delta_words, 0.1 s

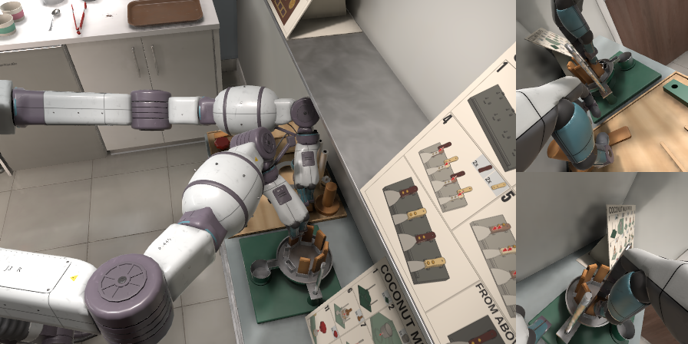R 108 878 563, 16 99 2, 46 -6 -89, 0, tips 21 44 153, 24 69 155, 9 55 79. L 139 945 724, 0 100 0, -13 0 99, 19, tips 24 -31 133, 25 -86 135, 8 -54 93. Base. Camera 1027, 1 76 65, 100 -2 0

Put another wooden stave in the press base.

R right 0 open 1t501510498i502488496m500499501 L right 1 down 29 open 1t500500500i500500500m500500500 B500500500
